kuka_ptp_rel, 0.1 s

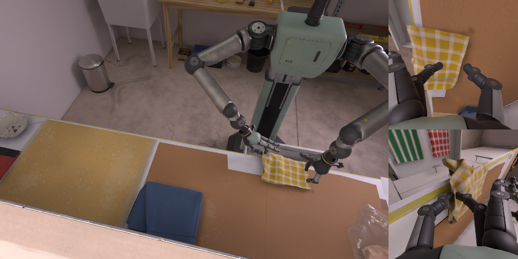R joints 70 57 -102 112 -27 2 43, 478 -86 887, 16 69 -70, -9 72 69, 0, tips 0 -7 146, 23 83 144, 0 10 148, -23 85 142. L joints 98 27 -113 85 -63 14 -23, 592 120 946, 0 -16 -99, 99 12 -1, 40, tips 0 30 145, 23 -100 132, 0 -28 146, -23 -101 131. Torso joints 788. Base. Camera 1230 -285 1979, -59 -14 -79, -23 97 1

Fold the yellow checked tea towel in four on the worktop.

R: PTP_REL {A1 1.40, A2 -0.44, A3 0.21, A4 0.05, A5 -1.94, A6 0.33, A7 -0.38}
L: PTP_REL {A1 0.42, A2 0.92, A3 0.78, A4 1.45, A5 -0.43, A6 -0.52, A7 2.01}
L: GRIP(40.3)
